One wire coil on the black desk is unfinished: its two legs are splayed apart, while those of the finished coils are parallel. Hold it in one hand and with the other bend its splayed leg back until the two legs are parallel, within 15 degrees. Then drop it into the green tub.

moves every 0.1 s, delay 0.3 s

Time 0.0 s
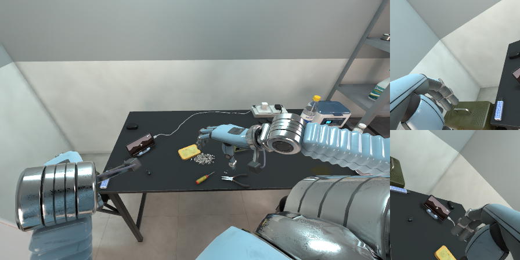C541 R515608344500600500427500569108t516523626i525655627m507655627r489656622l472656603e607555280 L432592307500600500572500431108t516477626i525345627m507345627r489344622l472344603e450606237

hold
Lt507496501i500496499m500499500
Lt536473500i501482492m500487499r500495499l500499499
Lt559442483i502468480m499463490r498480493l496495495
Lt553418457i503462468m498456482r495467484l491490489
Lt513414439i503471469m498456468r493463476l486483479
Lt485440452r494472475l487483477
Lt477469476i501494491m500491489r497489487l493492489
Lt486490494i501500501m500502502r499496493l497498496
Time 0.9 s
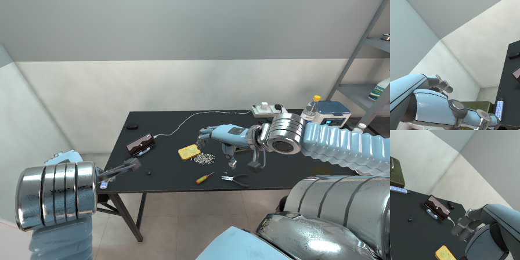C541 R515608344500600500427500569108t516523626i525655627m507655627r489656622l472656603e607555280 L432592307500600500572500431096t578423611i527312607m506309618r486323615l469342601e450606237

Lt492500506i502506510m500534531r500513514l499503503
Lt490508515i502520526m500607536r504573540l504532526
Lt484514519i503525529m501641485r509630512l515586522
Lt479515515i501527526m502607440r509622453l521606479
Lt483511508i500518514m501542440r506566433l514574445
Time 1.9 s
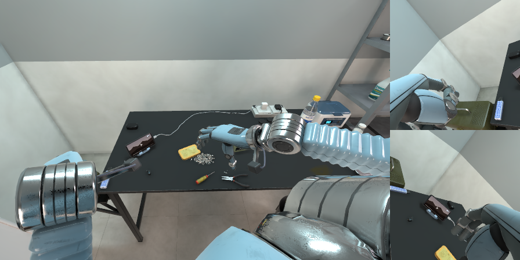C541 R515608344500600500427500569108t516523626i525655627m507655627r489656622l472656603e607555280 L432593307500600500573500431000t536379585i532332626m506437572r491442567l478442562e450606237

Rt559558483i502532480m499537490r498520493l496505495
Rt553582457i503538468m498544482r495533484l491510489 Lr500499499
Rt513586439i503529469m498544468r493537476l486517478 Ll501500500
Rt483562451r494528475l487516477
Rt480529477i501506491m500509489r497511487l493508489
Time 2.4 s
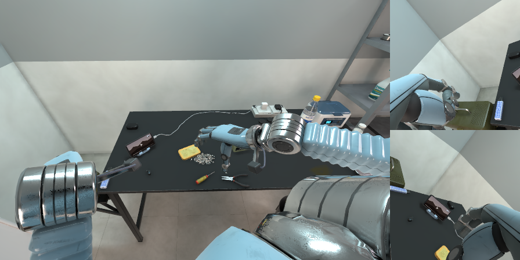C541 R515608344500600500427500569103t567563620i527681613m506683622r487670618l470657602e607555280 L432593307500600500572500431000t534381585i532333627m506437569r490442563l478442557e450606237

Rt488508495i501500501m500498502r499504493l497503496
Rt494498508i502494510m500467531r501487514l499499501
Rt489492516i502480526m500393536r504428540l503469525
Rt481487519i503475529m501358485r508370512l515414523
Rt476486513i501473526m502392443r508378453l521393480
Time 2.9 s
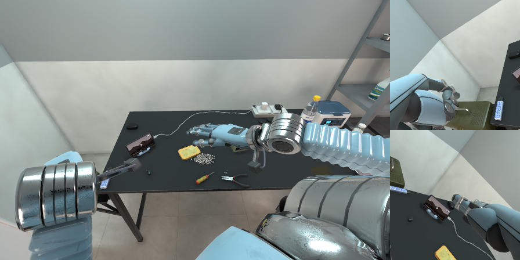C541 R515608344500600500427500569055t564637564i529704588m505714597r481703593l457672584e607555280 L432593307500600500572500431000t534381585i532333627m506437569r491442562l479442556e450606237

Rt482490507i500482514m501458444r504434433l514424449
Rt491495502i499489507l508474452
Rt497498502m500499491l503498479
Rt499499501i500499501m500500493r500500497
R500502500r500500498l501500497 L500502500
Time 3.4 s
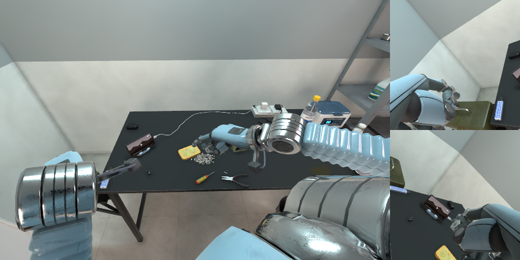C541 R515608344500600500427500569000t537621584i532671624m506563579r490559576l476559579e607555280 L432593307500600500572500431000t534381585i532333627m506437569r491442562l479442556e450606237

R500506500l501500498e499509499 L500506500e494505500
R500512500e499517498 L500512499e494512501
R499517499e498521497 L499518500e499519502
R500522499e498524497 L499522500e503523501
R500526500e497527497 L500526500e505525498
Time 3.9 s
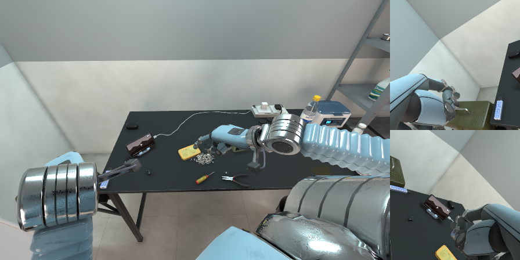C541 R515609344500600500427500569000t534619586i531667627m506562569r490558563l479557557e606556279 L432593307500600500572500431000t534381585i532333627m506437569r491442562l479442556e449606236

R500525500e497525498 L500525500e505524498
R500521500e498521498 L500522499e504522501
R500520499e498520499 L500520499e503522503
R500522499e498521498 L500522500e503523502
R500522500e498521498 L499522500e503522502
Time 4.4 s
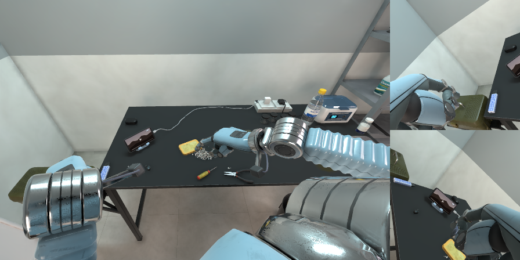C541 R516610343500600500427500569000t534619586i531667627m506562569r491558563l479557557e607558276 L434595306500600500572500431000t534381585i532333627m506437569r491442562l479442556e452608234

R500520500e498520499 L499523500499500499500e502522502
R500519500e498519499 L499525501e500522502
R500521500e498520499 L499527501499500498500e500523501
R500520499e498519498 L499526501499500498500e500522501
R500519499e498518498 L499525501499500499500e500522501
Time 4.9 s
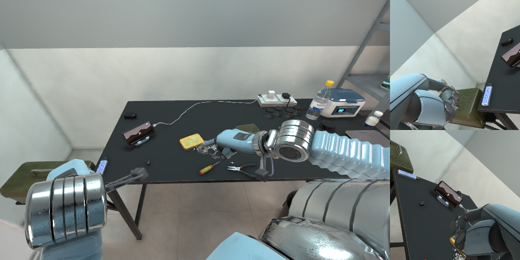C541 R518610341500600500427500569000t534619586i531667627m506562569r491558563l479557557e608557273 L436595304501600499572499431000t534381585i532333627m506437569r491442562l479442556e456609233

R500520500e497518499 L499526500498500499500e499522501
R499520500e497518499 L499527501498500498500e499522500
R500518499e498516498 L498525501e500521501
R500513499e499510499 L499520500499500499500e499521504
R500508500e500500502 L500513500e499515506
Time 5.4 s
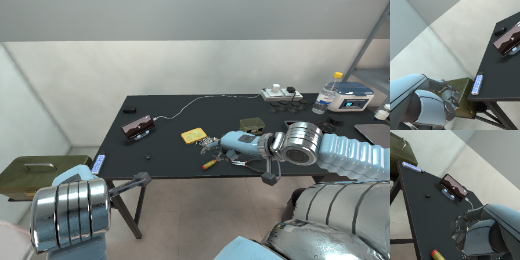C541 R521610338500600500427500569000t534619586i531667627m506562569r491558563l479557557e609557269 L438599302504600496572495431000t534381585i532333627m506437569r491442562l479442556e458611231

R500503500e501495502
Re501494502
hold
hold
hold
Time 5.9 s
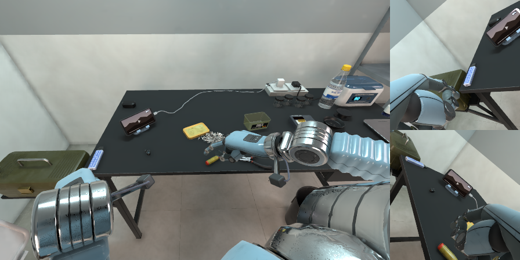C541 R523607336500600500427500569000t534619586i531667627m506562569r491558563l479557557e611549267 L440598300505600495572493431000t534381585i532333627m506437569r491442562l479442556e460609231

R508501504501499501500e501498494 L516502509500508499500e491498501
R517501508502498502500e502494490 L533503519501515498500e481496504
R520501510502497502500e502491490 L539503523502518497500e476494506
R520501510502497502500e501492492 L539503522502519497500e474492508
R520500510502498502500e501496492 L538503522501518497500e474489511
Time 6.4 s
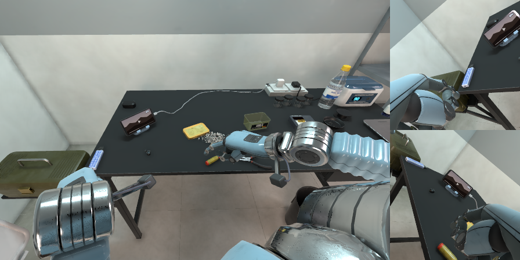C541 R526608337499600501427498568000t534619586i531667627m506562569r491558563l479557557e612548265 L445599303505600495566493426000t534381585i532333627m506437569r491442562l479442556e456609231

R520500510502498502500e500505491 L539503522501518496500e475486513
R520501510502498502500e498516489 L540503522502519496500e475483514
R519501510502498502500e496526488 L539503522502519497500e475480516
R519500510502497502500e494531489 L539503522502518496500e476477518
R519500510502497503500e492530492 L539502523502518496500e478474520
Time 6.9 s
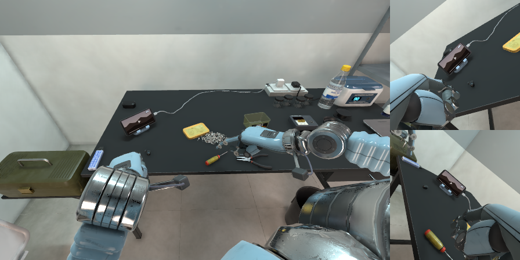C541 R537608343495600504423493564000t534619586i531667627m506562569r491558563l479557557e612549260 L467601315508600495537492407000t534381585i532333627m506437569r491442562l479442556e442602238

R519501509501497503500e493523496 L539503523502519496500e482472520
R519501509501498502500 L539503522501519496500e494479518
R519501509502498502500 L539503522501518496500e505486516
R519500510502497502500 L540502523502518496500e502480519
R520500510502497502500 L540502522503519497500e497469523
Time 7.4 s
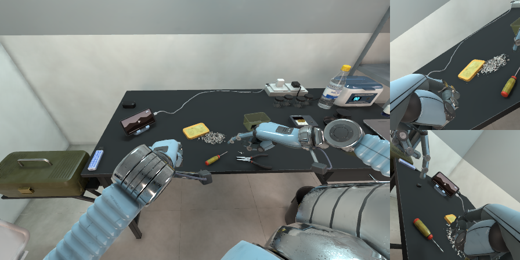C541 R546608348489599507421487560000t534619586i531667627m506562569r491558563l479557557e609562256 L486603327511599494506493400000t534381585i532333627m506437569r491442562l479442556e433591247

R520501510502498501500 L539502522503519497500e498463525
R519501510502498502500 L539502522502518496500e504460526
R517500509502498502500 L536502521502516496500e510462524
R511500506 L522500514502510497500e508477514
hold
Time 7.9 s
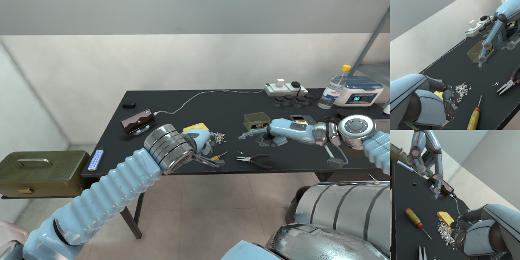C541 R557609354485598510419482555000t534619586i531667627m506562569r491558563l479557557e606568258 L508605339513599491471495404000t534381585i532333627m506437569r491442562l479442557e434576259

hold
hold
R500501499 L501501500
R500506499e492520501 L500506500e504516498
R500514500e484540502 L500514499e506534497
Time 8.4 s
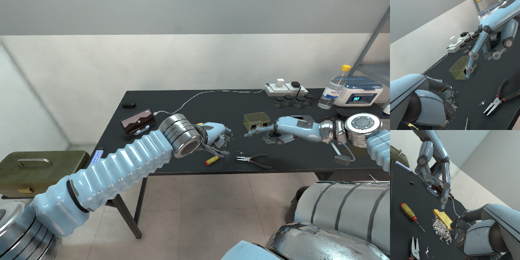C541 R562609357483598512418479554000t534619586i531667627m506562569r491558563l479557557e606570261 L518605345515598491456498410000t534381585i532333627m506437569r491442562l479442557e437565266

R499520501499500500500e482545504 L500522500499500500500e507543497
R499522500e484541504 L499523500e508543497
R500521499e486535503 L500520500e508540497
R500515499e489530503 L500514499501500500500e507535499
R500507500501500500500e492520503 L501506499e507524499
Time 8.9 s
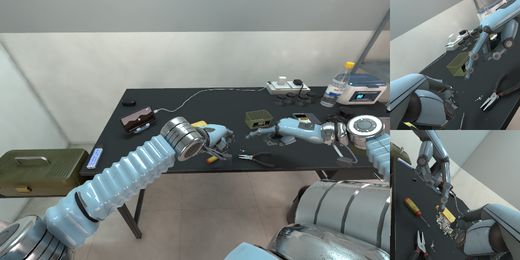C541 R563610355483598511418480554000t534619586i531667627m506562569r491558563l479557557e600582260 L519606343515598490456497410000t534381585i532333627m506437569r491442562l479442557e442576263

Re496508502 Le506510499
hold
hold
R500500500 L499501500
L500500500
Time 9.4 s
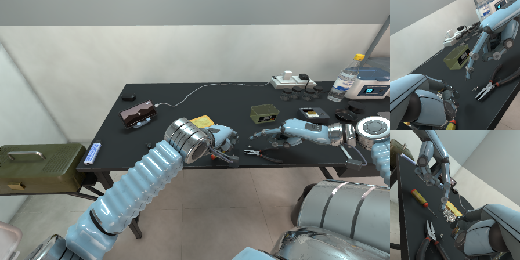C541 R565608353482598512418479553000t534619586i531667627m506562569r491558563l479557557e598584259 L522604341515598491456498410000t534381585i532333627m506437569r491442562l479442557e447580260

R500500496500501500500 L505501498500501500500e500496502
R500502493500503500500 L512502497e499491505
R501503491500505500500 L515503496501501500500e500489507
R501502491500505500500 L515504496e500489507
R500501494 L510502497500501500500e501492505
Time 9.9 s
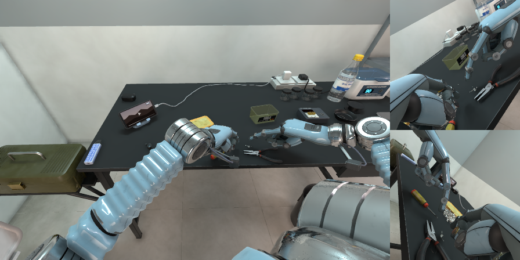C541 R565609353483598512418479554000t534619586i531667627m506562569r491558563l479557557e598584258 L523605341515598490456498410000t534381585i532333627m506437569r491442562l479442557e446579261

hold
hold
hold
hold
hold
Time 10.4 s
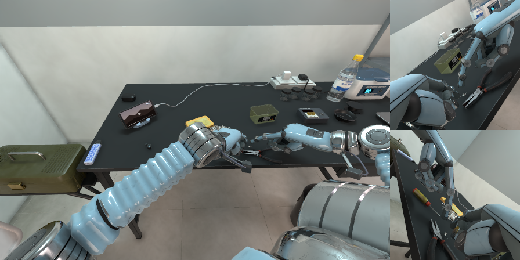C541 R566610349484598513422479559000t534619586i531667627m506562569r491558563l479557557e597585252 L529607340515598491454498411000t534381585i532333627m506437569r491442562l479442557e447575263

R498506502 L501502500e499498502
R496512504 L502505502e499495503
R497511503 L502506503e500494503
R499506500 L502505502e500494503
R499503499 L502505502e500495503
R499503500 L501505502e500495503
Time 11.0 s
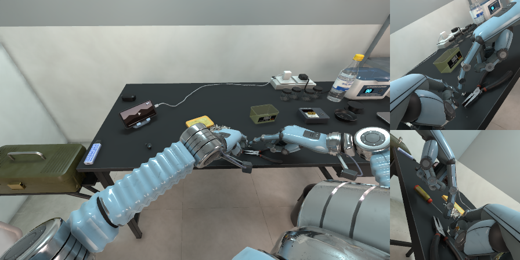C541 R565613350483598512422479559000t534619586i531667627m506562569r491558563l479557557e596587253 L529608340515598491454498411000t534381585i532333627m506437569r491442562l479442557e446574264

R500502500 L501504501e499494502
R500502499 L500502500e498494502
R500502499 L500502500e498494502
R500502500i500498501 L500502500e498494503
R500502500 L500502500e498494503
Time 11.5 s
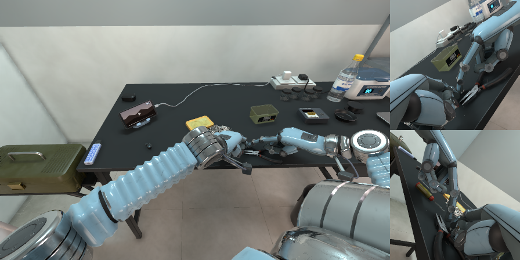C541 R564615351483598513422479559000t534619586i532668626m506562569r491558563l479557557e595588253 L530611342515598491454498411000t534381585i532333627m506437569r491442562l479442557e446570266

R500502499 L500502500e498494502
R500502499i500497502
hold
R500502500i500496503
hold
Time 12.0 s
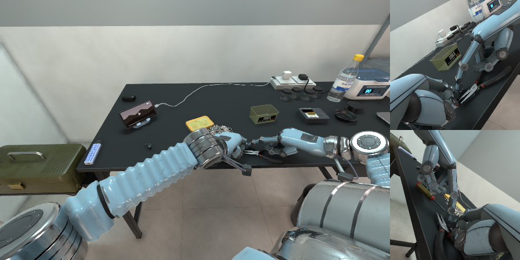C541 R564615351483598513422478559000t534619586i532669626m506562569r491558563l479557557e595588253 L530612342515598491454498411000t534381585i532333627m506437569r491442562l479442557e445567267

Ri500495504
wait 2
Ri500494503 L500500502
L500500505e501492504
Ri500494503 L500500506e500488505
L499500505e501490504
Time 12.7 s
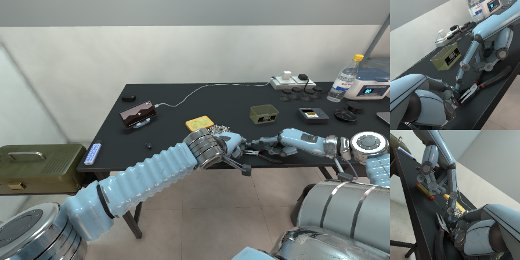C541 R564615351482598513422478559000t534619586i532669627m506562569r491558563l479557557e595588253 L530612342515598491454498411000t534381585i532333627m506437569r491442562l479442557e445567267

L500500505e502491504
R500503499 L500500506e503491504
L502500505499501498500e503492504
L502500505498501498500e503492503
Ri499494503 L503500505498501498500e504492503
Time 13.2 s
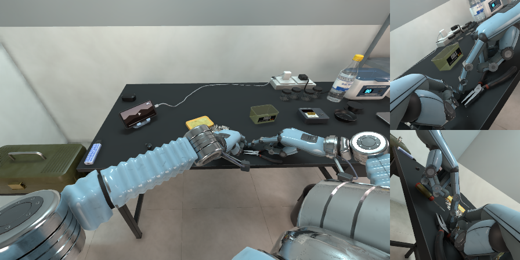C541 R564615351482597513422478559000t534619586i532667627m506562569r491558563l479557557e595588253 L530612345515598491454498411000t534381585i532334627m506437569r491442562l479442557e446562269

L503500505498501497500e504492503
L504500504e504493503
L504500503499500498500e505494503
L504500502498501498500e505494502
L504500501498501498500i501499500e505494502
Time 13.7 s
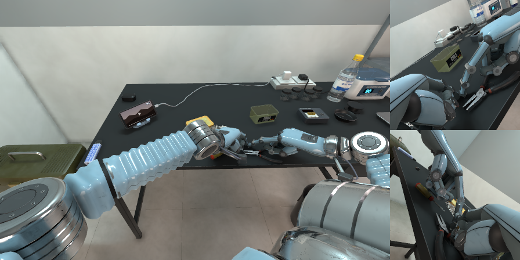C541 R564615351482597514422478559000t534619586i532667627m506562569r491558563l479557557e595588253 L532612348519597487453497412000t534381585i532333627m506437569r491442562l479442557e448558271

L505500501499501498500e504495502
L505500500e503495502
L505500499499500499500e504494502
L505500498i500500499e504493502
L505500498
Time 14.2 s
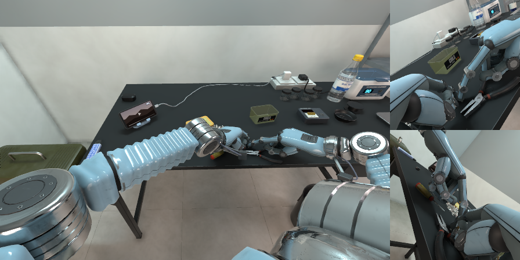C541 R564615351482597514422477559000t534619586i532667627m506562569r491558563l479557557e595588253 L534612348522596484451497413000t534381585i532332627m506437569r491442562l479442557e450555272

L504500497
Ri500495504 L503500497i500501501
L502500498
L501500498
L500500499
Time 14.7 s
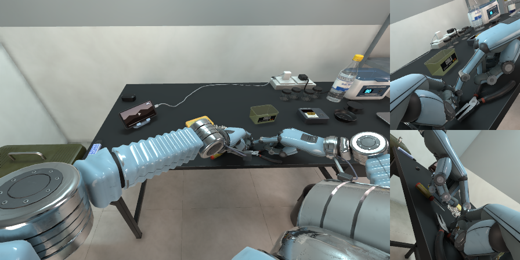C541 R564615351482597513422478559000t534619586i532667627m506562569r491558563l479557557e595589253 L537612347523596484452497412000t534381585i532332626m506437569r491442562l479442557e452552273

Ri499495503 L498500503i501502501
Ri499494503 L496499506i501503502e501504500
L493499506i500502501e499502500
Ri499495503 L492499504i499500500e497496501
R500500499i499494503 L493498502501500501500e496491501
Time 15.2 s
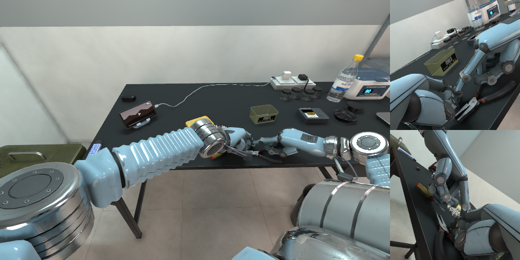C541 R564615351482597514422477559000t534619586i532668627m506562569r491558563l479557557e595589253 L536612348523596484452497413000t534381585i532334627m506437569r491442562l479442557e452553273

R500497499 L494498500502500502500e495490501
R501494499 L496499499
R502493498
R504493497i500499500
R504493496i501504498
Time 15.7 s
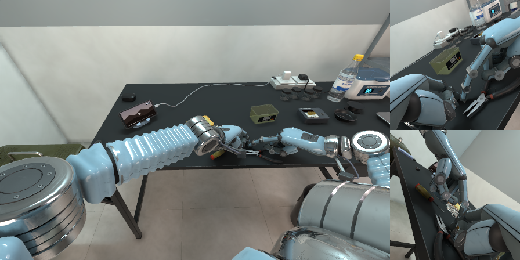C541 R565614350483598513422478559000t534619586i531663629m506562569r491558563l479557557e596588253 L533611349521597485452497413000t534381585i531334627m506437569r491442562l479442557e450550273

R502496497i501505497
R501499499
Ri500502499
hold
hold
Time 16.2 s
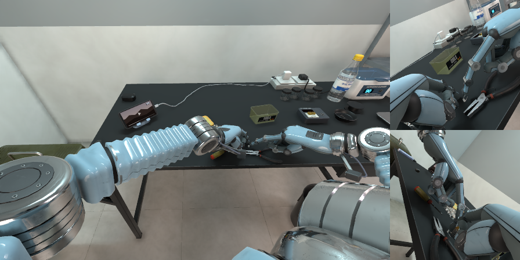C541 R566611349483598513422479559000t534619586i532666628m506562569r491558563l479557557e597586252 L533611349521597485452497413000t534381585i531334627m506437569r491442562l479442557e450550273

hold
hold
hold
hold
hold
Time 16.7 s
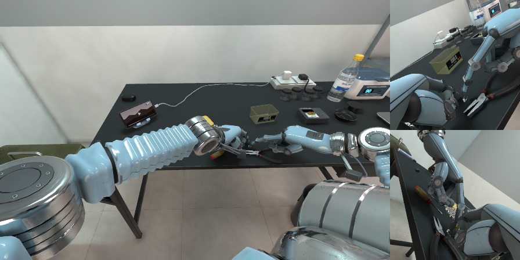C541 R566611349483598513422479559000t534619586i532667627m506562569r491558563l479557557e597586252 L533611349521597485452497413000t534381585i531334627m506437569r491442562l479442557e450550273

hold
hold
hold
hold
hold
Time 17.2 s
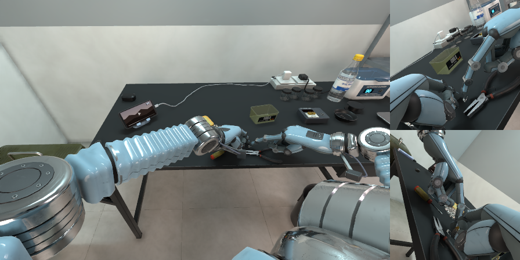C541 R566611349483598513422479559000t534619586i532667627m506562569r491558563l479557557e597586252 L533611349521597485452497413000t534381585i531334627m506437569r491442562l479442557e450550273

hold
R500497501497497495500 L502500498505501505500
R500494503494494490500 L505501496511502510500e504499501
R500493503493493489500 L507501496513502512500e504508499
R500494503493493490500 L507501497512502511500e504514498
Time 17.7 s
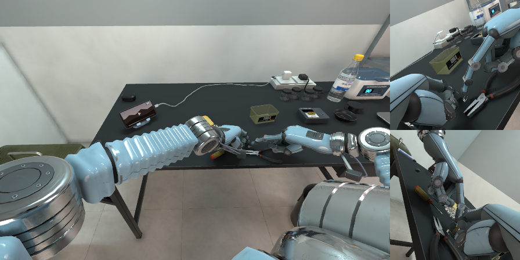C541 R566611349484598512421480558000t534619586i532667627m506562569r491558563l479557557e597586252 L533611349520597486452498413000t534381585i531334627m506437569r491442562l479442557e450550273

R499496502494493491500 L504501497508502507500
R499497502495495493500
R500500501498498496500 L499500498
R500503499 L500501498
R500504499500500500500
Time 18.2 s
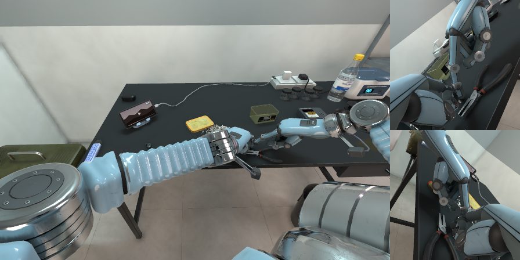C541 R567609350503600499413503548000t534619586i532667627m506562569r491558563l479557557e604575263 L535612348502600505448505415000t534381585i531334627m506437569r491442562l479442557e452553273

R500504500 L500500499
Li501500500
hold
R499500499
hold
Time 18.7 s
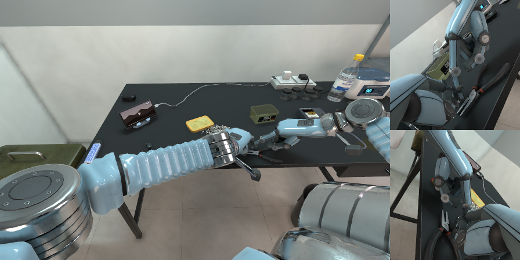C541 R567610350505600497412506547000t534619586i532667627m506562569r491558563l479557557e605574265 L535612348503600505448505415000t534381585i531333627m506437569r491442562l479442557e452553273

R500500500
R500500502 L500500498
R500499504 L500500497
R499499503 L499500497
R498500501 L498500498
